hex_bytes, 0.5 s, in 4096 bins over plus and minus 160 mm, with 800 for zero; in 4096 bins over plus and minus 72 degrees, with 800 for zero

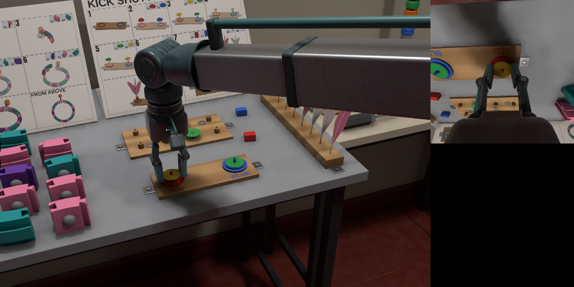R -103 552 783, 0 100 0, -94 0 -33, 34. Base. Camera 585, -1 53 85, 100 3 0

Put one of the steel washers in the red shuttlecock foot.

7FA7FA7B88008008007C1800800800
